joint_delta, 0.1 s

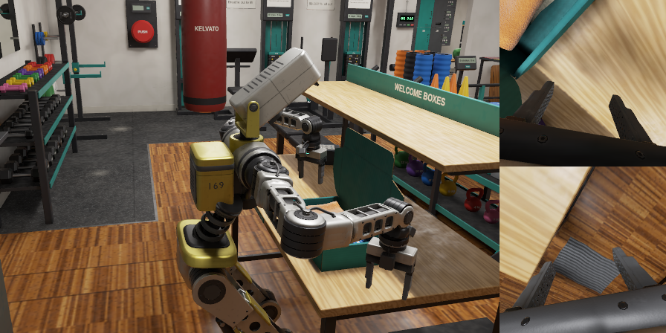R joints 83 97 -88 120 -92 86 -21, 305 -424 80, 0 0 -100, 70 -71 0, 80. L joints 103 63 -98 129 92 -90 99, 351 236 130, 7 4 -100, -57 82 0, 77. Torso joints 315. Base. Camera -286 -1321 750, 23 91 -33, 97 -24 2

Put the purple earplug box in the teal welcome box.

R500500500500500500500500 L474542487438464509468500 B500500500
